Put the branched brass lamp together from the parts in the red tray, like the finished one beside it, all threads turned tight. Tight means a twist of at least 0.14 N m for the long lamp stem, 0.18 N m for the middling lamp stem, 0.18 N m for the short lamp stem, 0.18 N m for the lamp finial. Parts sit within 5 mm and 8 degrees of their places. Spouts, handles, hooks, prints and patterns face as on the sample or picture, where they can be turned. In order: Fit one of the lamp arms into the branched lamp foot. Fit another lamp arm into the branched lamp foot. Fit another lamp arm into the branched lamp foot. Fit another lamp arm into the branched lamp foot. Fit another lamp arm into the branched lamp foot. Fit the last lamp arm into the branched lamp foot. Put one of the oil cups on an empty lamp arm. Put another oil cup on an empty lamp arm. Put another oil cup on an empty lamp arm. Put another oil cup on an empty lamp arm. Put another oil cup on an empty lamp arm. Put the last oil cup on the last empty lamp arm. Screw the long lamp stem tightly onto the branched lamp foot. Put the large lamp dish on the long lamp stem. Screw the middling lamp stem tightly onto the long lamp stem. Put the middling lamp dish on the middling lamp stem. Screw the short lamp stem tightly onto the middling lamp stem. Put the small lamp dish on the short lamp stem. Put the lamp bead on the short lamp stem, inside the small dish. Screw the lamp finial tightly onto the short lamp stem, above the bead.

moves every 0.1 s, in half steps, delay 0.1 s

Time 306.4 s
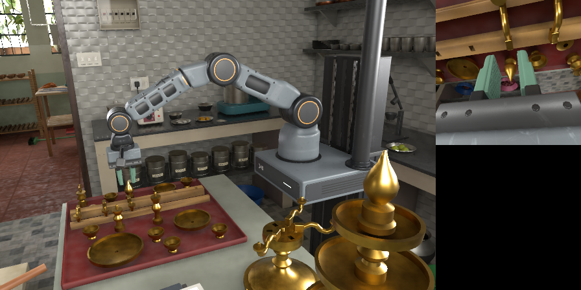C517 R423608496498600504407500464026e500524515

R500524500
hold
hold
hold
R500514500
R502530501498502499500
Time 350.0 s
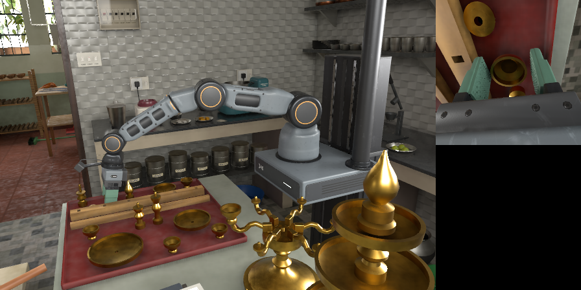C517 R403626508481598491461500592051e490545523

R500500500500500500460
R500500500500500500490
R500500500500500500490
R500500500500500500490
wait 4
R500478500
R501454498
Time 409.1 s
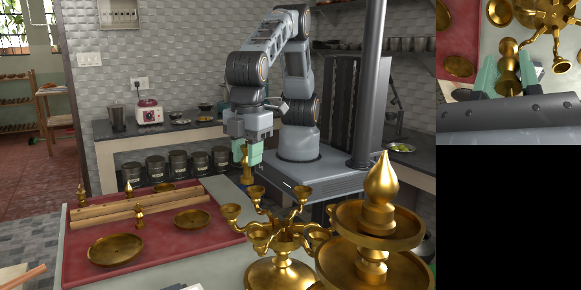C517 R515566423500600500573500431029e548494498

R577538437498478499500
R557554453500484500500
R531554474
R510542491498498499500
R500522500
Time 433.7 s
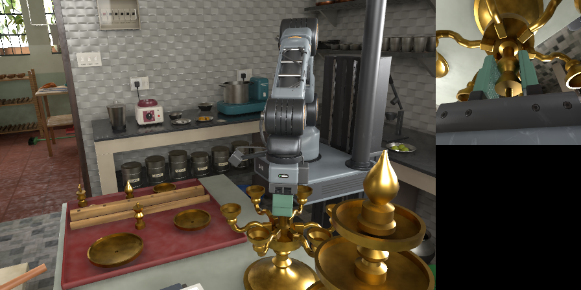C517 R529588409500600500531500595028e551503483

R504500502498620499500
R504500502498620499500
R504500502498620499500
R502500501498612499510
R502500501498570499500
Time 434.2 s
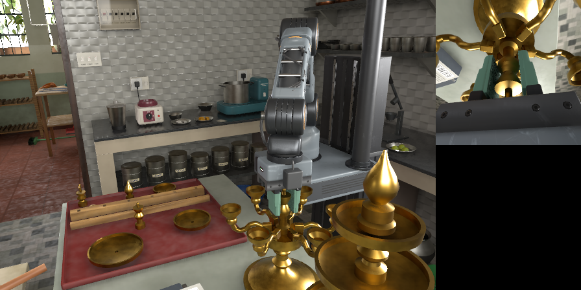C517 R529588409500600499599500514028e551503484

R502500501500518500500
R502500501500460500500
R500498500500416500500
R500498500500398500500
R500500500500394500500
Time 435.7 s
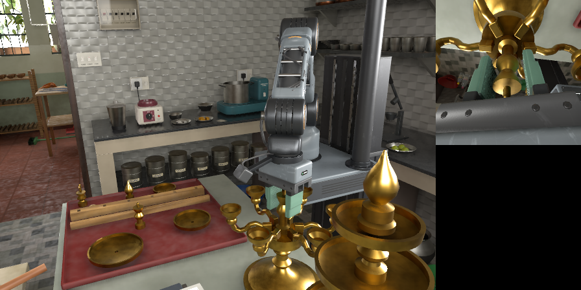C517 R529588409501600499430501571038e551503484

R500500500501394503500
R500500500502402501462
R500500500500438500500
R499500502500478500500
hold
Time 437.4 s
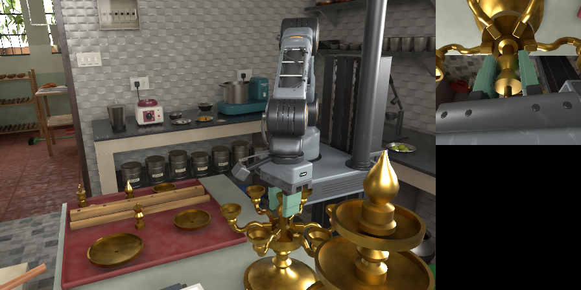C517 R530588409500600499456501590028e551503484

R498498504498604499500
R498498504498600499500
R498498504498584499500
R498498506498566499500
R498498506498558499500
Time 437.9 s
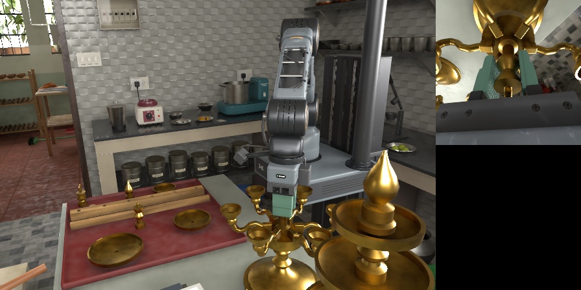C517 R530588409500600499543501590028e551503483

R499500506498558499500
R501498503498558499500
R503500503500554500500
R501500503500534500500
hold
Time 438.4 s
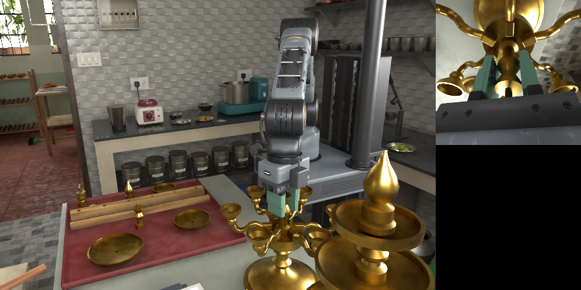C517 R529588409500600499582501557029e551503484

hold
R501500503500502500510
hold
hold
hold
hold
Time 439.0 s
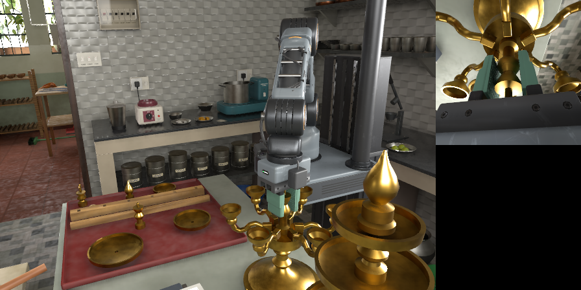C517 R529588409500600499585500553033e551503484

hold
hold
hold
R500478500
R500452500
R498420504500498500500
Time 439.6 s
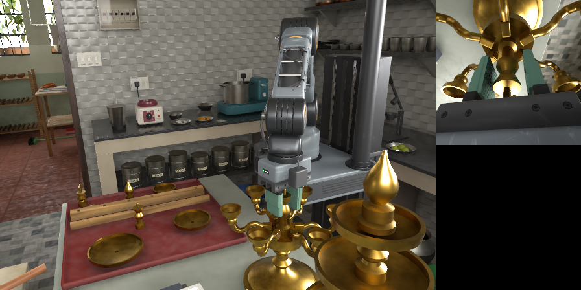C517 R529585409500600499585500552038e552502485

R494406513500490500482
R471438548502462505500
R444486585505434509500
R421522588508420508500
R405542574508416508500
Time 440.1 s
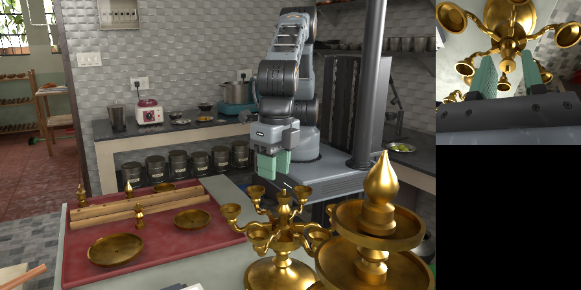C517 R523570419497600500568502574031e552495495

R394552559510416507500
R390554548512418507500
R387554541512420507500
R383554535514420508500
R381552529515418506500
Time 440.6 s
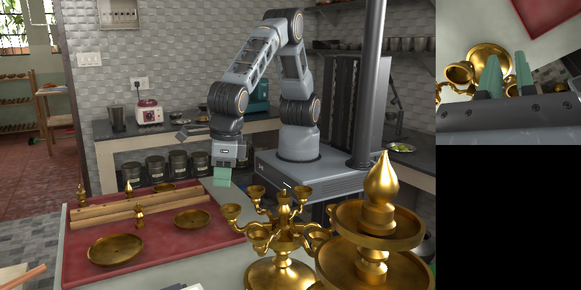C517 R495583434489599503497497600020e542497496

R380554525515418504500
R379554518517418505500
R380554505519418506500
R384556481520420504500
R396562464520426504500
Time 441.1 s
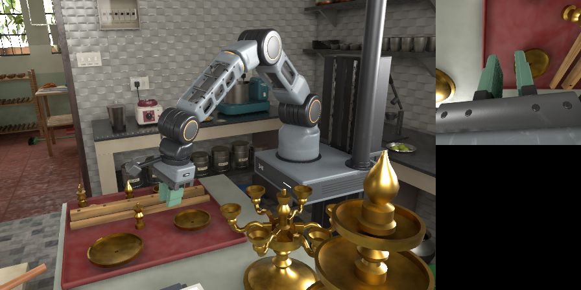C517 R462597439480598507430481568020e524511490

R425578466514448504500
R456588477507470503500
R481576488504486502500
R493554495
R499526497
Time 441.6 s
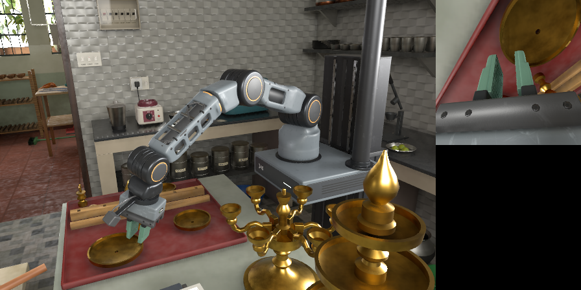C517 R445617432476597509409474531020e513535482

hold
hold
hold
hold
R498522504
R495542507
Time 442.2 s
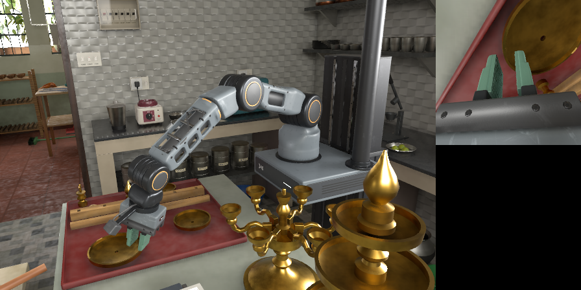C517 R445620432475597508409474531020e512538482

R493546506
R492534503
R495518502
hold
hold
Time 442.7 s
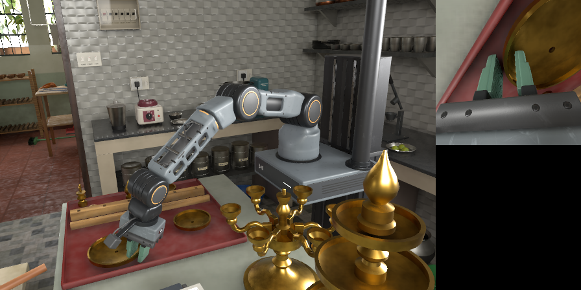C517 R443629433475597508409474531021e510544481

R500502500498500499479
hold
hold
hold
hold
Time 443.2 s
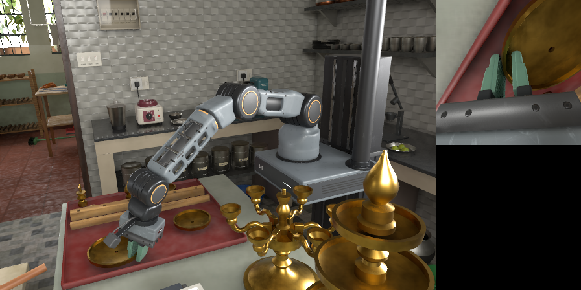C517 R443629433475597508409474531013e510543481

hold
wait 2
R500498500503500508500
R498494499505500518500
R498490499509498525500
R500484500513498532500
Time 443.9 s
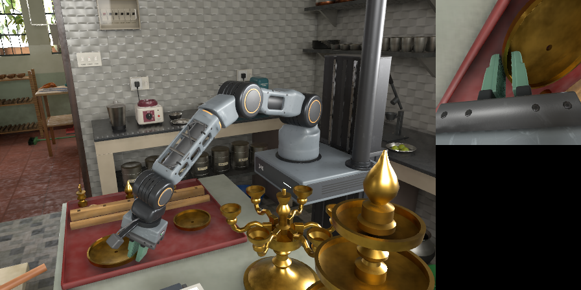C517 R443628433464592512413462530012e513541480

R500482500513500536500
R500482500514500539500
R498480499514500539500
R499478497514500539500
R500480500514500539500
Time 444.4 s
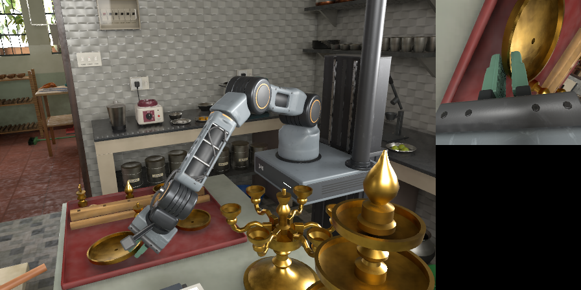C517 R442625433438575521429434525012e517539477

R500482500513500536500
R500482500510500528500
R501486498507498520500
hold
R502496501502500505500
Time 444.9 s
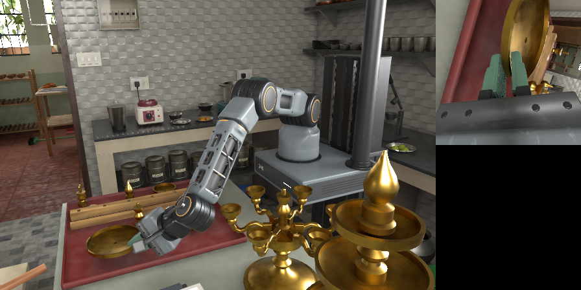C517 R442621433421555526448417518012e521540473

hold
hold
R500498500501500503500
hold
R500488500
R500472500503500503500
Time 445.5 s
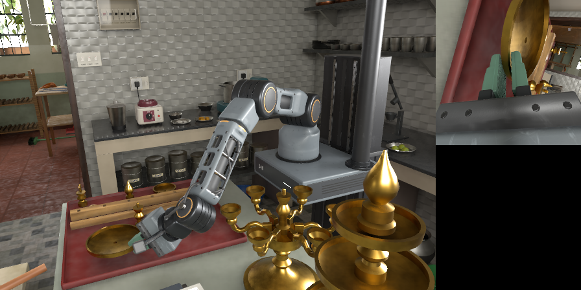C517 R443621433421555526448416518012e521540473

R502452501504500502500
R503432499
R505414498
R508400497
R516392494
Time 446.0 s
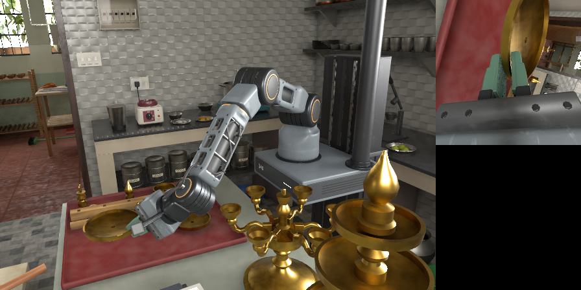C517 R443607433421555527448416517012e523531475

R526392490500502504500
R537396485
R547402483
R559410480501502503500
R569418475
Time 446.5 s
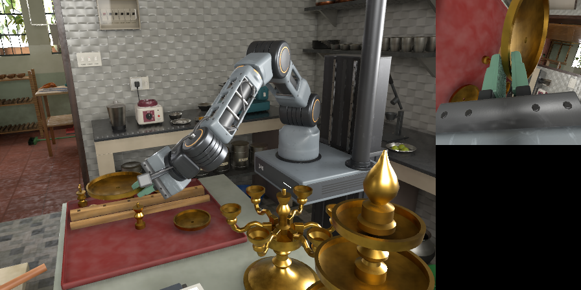C517 R451580430421554527449416518012e532515481

R577428472501502503500
R583438468
R590450467501502503500
R596458465501502503500
R598466464501504503500
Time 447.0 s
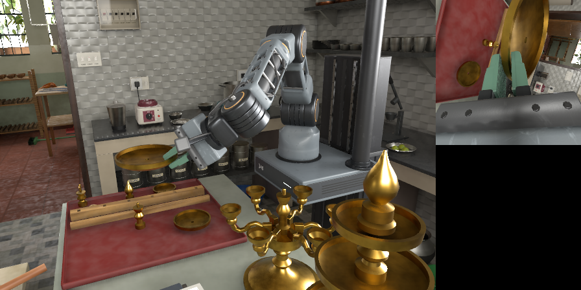C517 R476561422421554529449416519012e546506482

R598474464
R601482463501502503500
R603484464501502503500
R603488464501502503500
R602492461501502503500
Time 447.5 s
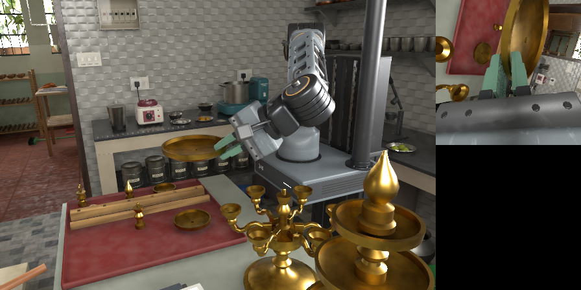C517 R501555414422554532449416520012e555507479

R602496461501502503500
R604502462501504503500
R600512465
R597524466499502502500
R582538472
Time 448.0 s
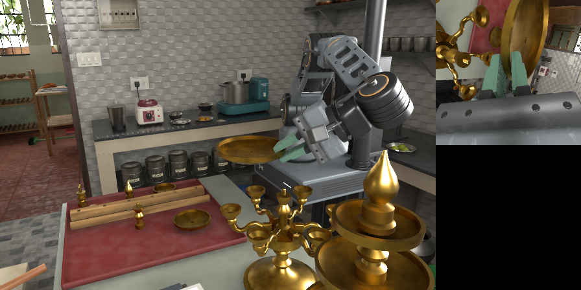C517 R529555405423554534450416521012e566514471

R556550481
R528550490
R508540497501502503500
R502524501
R500508500501500503500
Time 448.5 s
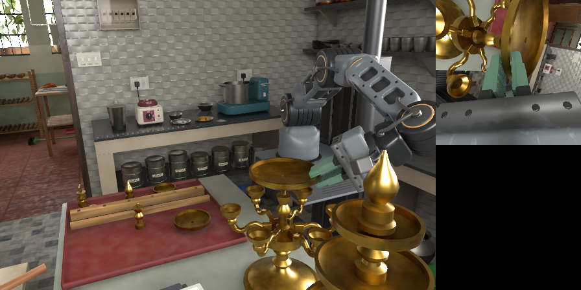C517 R542567400424555534450416522012e572522466

hold
hold
hold
R502504510
R505512519
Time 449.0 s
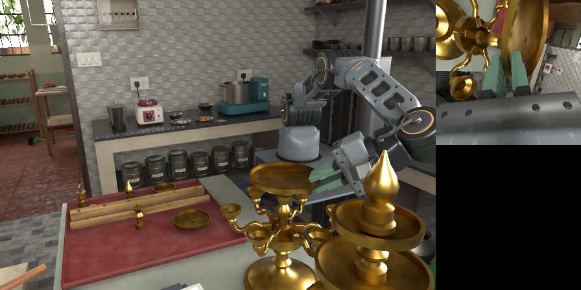C517 R542568400424554534450416522012e572523465

R505514519
R503512514499500502500
R501506507
hold
R502498501
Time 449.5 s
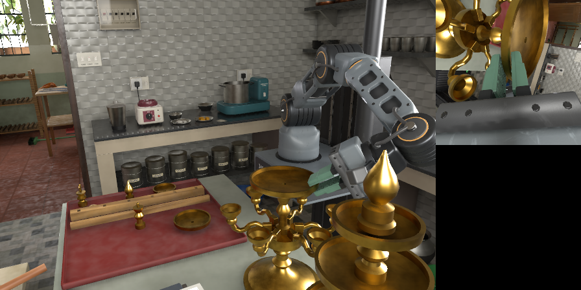C517 R543572404424555534450416522012e572520467

hold
hold
R500500500
R498506499500500504500
R500508500
R499506502
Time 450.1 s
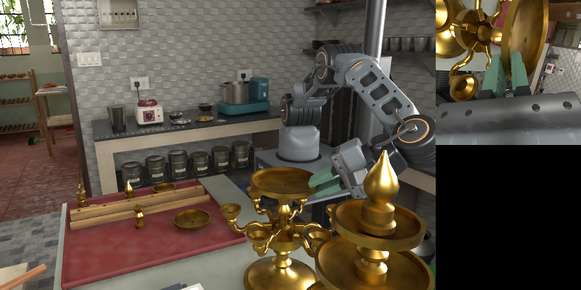C517 R543573404423554534450416523012e572520467

R501506503
R499508502
R500508500
R500506500
R500506500
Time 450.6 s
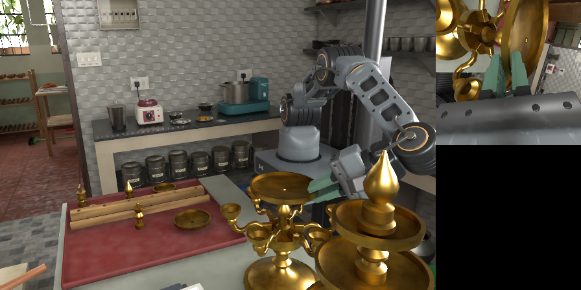C517 R543575404423554534451416522012e573521466

R501506503
hold
hold
R500498500
hold
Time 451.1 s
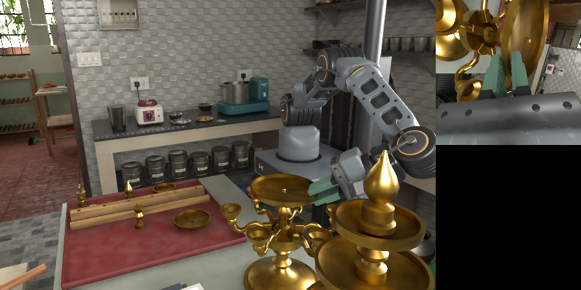C517 R543577404423554534451416522012e573522466

hold
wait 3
R499500502500500500511
hold
hold
R500500500500500500500
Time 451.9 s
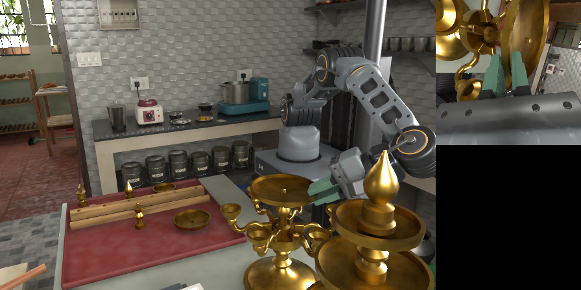C517 R543577404423554534451416522012e573522466

R500500500
hold
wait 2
R516488494
R530470487
R530440487501498498500
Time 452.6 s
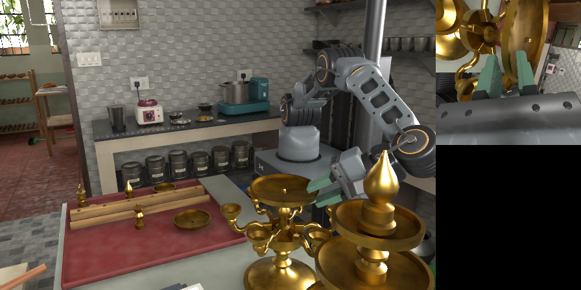C517 R544576403423554534451416522023e573522466

R512418497505494493519
R468426523515484480500
R422452549526474465500
R398476565531466459500
R395492568530462456500
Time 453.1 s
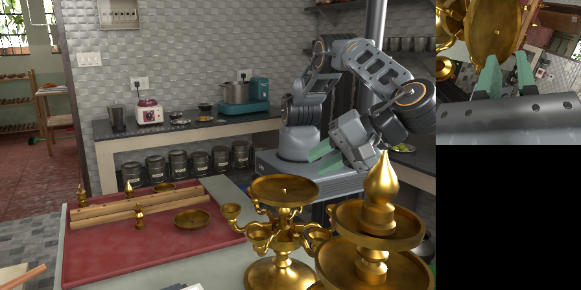C517 R537559408429563531434425502030e567507477

R396504569527458457500
R396510569524456458500
R396512569524454460500
R395514566524452460500
R395516566521450461500
